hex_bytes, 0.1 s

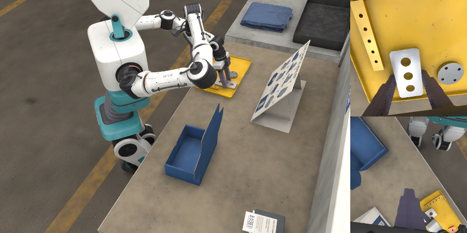R 28 864 1124, 0 100 0, -34 0 94, 0. L 213 1168 1336, 24 96 -11, 43 -1 90, 56. Base. Camera 1187, -5 73 68, 100 7 0

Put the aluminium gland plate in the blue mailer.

800800800800800800AFF7EB7FF7AA800800800A4F800800800
